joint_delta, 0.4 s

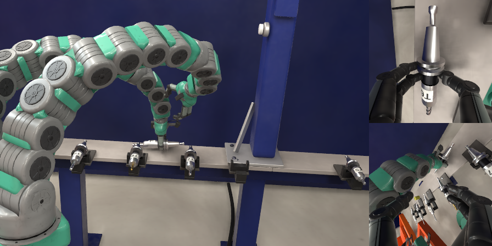R joints -21 15 16 17 29 22 66, 700 57 300, 3 76 -65, 17 -65 -74, 68, tips 0 -43 146, 12 42 146, -12 42 146. L joints 26 23 -23 13 -3 16 73, 797 261 25, 22 23 -95, -55 -77 -32, 28, tips 0 20 145, 12 -30 146, -12 -20 146. Camera -196 -1171 899, 56 72 -40, 80 -59 5

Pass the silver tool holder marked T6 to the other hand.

R496502500498503500500501t500500500i500500500m500500500 L496494503501519503483485t500480491i500518495m500517494
